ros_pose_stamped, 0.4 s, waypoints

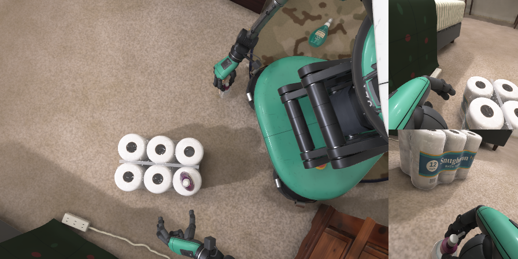R 284 -261 117, -5 33 -94, 98 17 0, 19, tips 15 28 124, 25 63 126, 5 61 125, -10 40 58, -21 41 53. L 606 168 324, -1 -68 -74, -100 2 0, 84, tips 15 3 124, 23 -96 126, 6 -96 125, -10 -40 66, -21 -39 59. Camera 506 34 1191, -4 -14 -99, -96 28 0
right_pose: {position: {x: 0.2839, y: -0.2610, z: 0.1172}, orientation: {x: -0.633, y: -0.755, z: -0.112, w: 0.130}}
right_gripper: {position: 0.0189}
right_thumb: {thumb_x: 0.0149, thumb_y: 0.0280, thumb_z: 0.1241}
right_index: {index_x: 0.0245, index_y: 0.0627, index_z: 0.1256}
right_middle: {middle_x: 0.0055, middle_y: 0.0611, middle_z: 0.1250}
right_ring: {ring_x: -0.0100, ring_y: 0.0400, ring_z: 0.0579}
right_little: {little_x: -0.0214, little_y: 0.0407, little_z: 0.0526}
left_pose: {position: {x: 0.6062, y: 0.1681, z: 0.3239}, orientation: {x: 0.654, y: -0.664, z: 0.255, w: 0.259}}
left_gripper: {position: 0.0839}
left_thumb: {thumb_x: 0.0151, thumb_y: 0.0028, thumb_z: 0.1245}
left_index: {index_x: 0.0233, index_y: -0.0960, index_z: 0.1256}
left_middle: {middle_x: 0.0062, middle_y: -0.0962, middle_z: 0.1255}
left_ring: {ring_x: -0.0102, ring_y: -0.0404, ring_z: 0.0662}
left_little: {little_x: -0.0213, little_y: -0.0388, little_z: 0.0595}

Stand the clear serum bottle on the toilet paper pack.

right_pose: {position: {x: 0.2962, y: -0.2542, z: 0.2072}, orientation: {x: -0.633, y: -0.755, z: -0.113, w: 0.130}}
right_gripper: {position: 0.0042}
right_thumb: {thumb_x: 0.0169, thumb_y: 0.0440, thumb_z: 0.1191}
right_index: {index_x: 0.0216, index_y: 0.0514, index_z: 0.1226}
right_middle: {middle_x: 0.0054, middle_y: 0.0534, middle_z: 0.1218}
right_ring: {ring_x: -0.0104, ring_y: 0.0400, ring_z: 0.0572}
right_little: {little_x: -0.0214, little_y: 0.0417, little_z: 0.0506}
left_pose: {position: {x: 0.6057, y: 0.1679, z: 0.3240}, orientation: {x: 0.654, y: -0.664, z: 0.255, w: 0.258}}
left_gripper: {position: 0.0842}
left_thumb: {thumb_x: 0.0154, thumb_y: 0.0033, thumb_z: 0.1244}
left_index: {index_x: 0.0232, index_y: -0.0962, index_z: 0.1256}
left_middle: {middle_x: 0.0061, middle_y: -0.0955, middle_z: 0.1254}
left_ring: {ring_x: -0.0103, ring_y: -0.0407, ring_z: 0.0662}
left_little: {little_x: -0.0210, little_y: -0.0388, little_z: 0.0595}
